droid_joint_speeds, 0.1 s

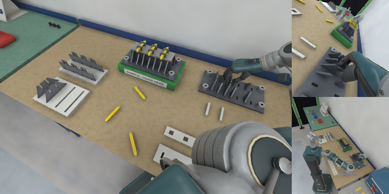R joints 105 125 -107 85 120 -70 -77, 223 -606 55, 6 1 -100, 87 49 6, 1, tips 15 38 124, 24 54 125, 7 54 125, -10 43 56, -22 42 50. Torso joints 682. Base. Head -35 56. Camera 108 -48 541, 46 -32 -83, -57 -82 0

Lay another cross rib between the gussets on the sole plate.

[0.00, 0.00, 0.00, -0.01, 0.00, 0.00, 0.00, 1.00, -0.015, -0.092, 0.026, 0.013, 0.050, 0.019, 0.004, 0.055, 0.025, 0.000, 0.000, 0.000, 0.000, 0.000, 0.000, 0.000, 0.000, 0.000, 0.00, 0.00, 0.00]
